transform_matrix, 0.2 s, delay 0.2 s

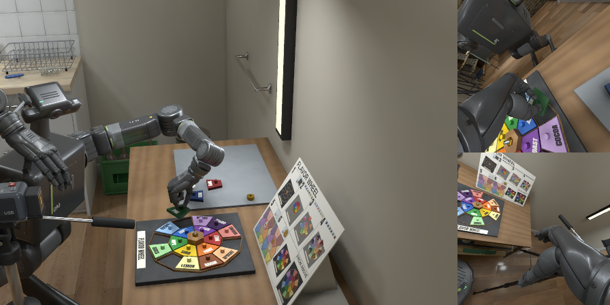R 267 -274 394, -1 1 -100, 100 0 -1, 96, tips 15 -12 123, 21 106 124, 4 106 125, -13 107 122, -28 104 102. L 436 170 84, -1 0 -100, 93 37 -1, 2, tips 16 -34 124, 16 -57 126, 7 -44 66, -10 -42 59, -21 -41 53. Base. Camera 1021 -1233 997, -25 87 -43, 96 28 -1
right matrix: -0.001 1.000 -0.008 0.267 1.000 0.001 0.006 -0.274 0.006 -0.008 -1.000 0.394; gripper: 0.096; thumb: 0.015 -0.012 0.123; index: 0.021 0.106 0.124; middle: 0.004 0.106 0.125; ring: -0.013 0.107 0.122; little: -0.028 0.104 0.102
left matrix: -0.365 0.931 -0.007 0.436 0.931 0.365 0.001 0.170 0.003 -0.006 -1.000 0.084; gripper: 0.002; thumb: 0.016 -0.034 0.124; index: 0.016 -0.057 0.126; middle: 0.007 -0.044 0.066; ring: -0.010 -0.042 0.059; little: -0.021 -0.041 0.053
base: 0.000 0.000 0.000

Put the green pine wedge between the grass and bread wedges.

right matrix: -0.001 1.000 -0.007 0.267 1.000 0.001 0.006 -0.275 0.006 -0.007 -1.000 0.393
left matrix: 0.167 0.986 -0.013 0.422 0.986 -0.167 0.003 0.094 0.001 -0.013 -1.000 0.084; gripper: 0.000; thumb: 0.017 -0.039 0.123; index: 0.017 -0.053 0.124; little: -0.022 -0.041 0.053
